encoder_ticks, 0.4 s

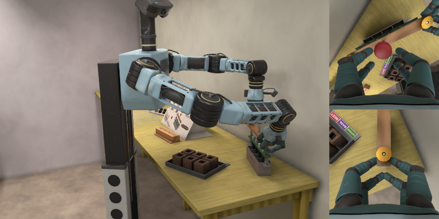R joints 67 29 -77 66 -76 70 -163, 547 -70 149, -10 56 -82, 98 17 0, 21, tips 18 -19 130, 19 18 130, -19 5 125, -19 -5 125. L joints 84 26 -85 87 -95 92 -46, 504 78 232, 0 0 -100, -29 -96 0, 47, tips 19 32 131, 19 -32 131, -19 -31 131, -19 31 131. Torso joints 831. Base. Camera 349 -1328 622, -17 96 -24, 99 17 -4
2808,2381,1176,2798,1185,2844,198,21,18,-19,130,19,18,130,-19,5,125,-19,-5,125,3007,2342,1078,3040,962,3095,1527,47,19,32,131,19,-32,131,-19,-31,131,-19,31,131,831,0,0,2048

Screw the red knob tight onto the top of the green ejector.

2808,2382,1176,2800,1184,2841,199,6,18,12,115,21,-27,95,-19,-24,102,-19,24,102,2996,2303,1094,3005,950,3106,2141,46,19,31,131,19,-31,131,-19,-31,131,-19,31,131,831,0,0,2048
